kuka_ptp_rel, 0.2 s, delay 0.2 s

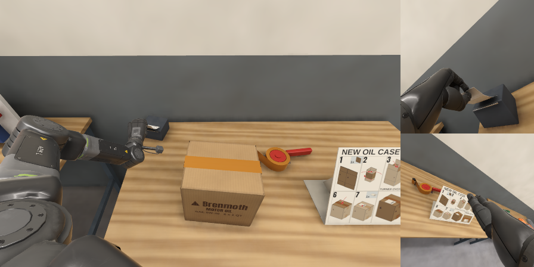R joints 60 105 -33 134 91 -66 34, 330 -359 1222, 13 1 -99, 99 7 13, 29, tips 55 104 74, 26 143 97, 4 154 102, -18 145 98, -39 120 89. L joints 59 64 -112 75 -37 -65 149, 521 585 900, 66 43 -62, -52 -33 -79, 0, tips 14 -46 121, 17 -53 124, 6 -44 63, -10 -41 57, -22 -41 51. Torso joints 387. Base. Head 29 43. Camera 63 40 1484, 64 35 -69, 48 -88 0

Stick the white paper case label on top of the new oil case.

R: PTP_REL {A1 0.04, A2 -0.16, A3 0.34, A4 -0.14, A5 0.18, A6 -0.36, A7 -0.06}
R: GRIP(29.5)
L: PTP_REL {A1 3.10, A2 0.63, A3 -3.08, A4 1.43, A5 0.90, A6 -0.40, A7 -0.19}
L: SET_ring({ring_x 0.4, ring_y -1.7, ring_z 0.3})
SET_torso({t1 -1.5})
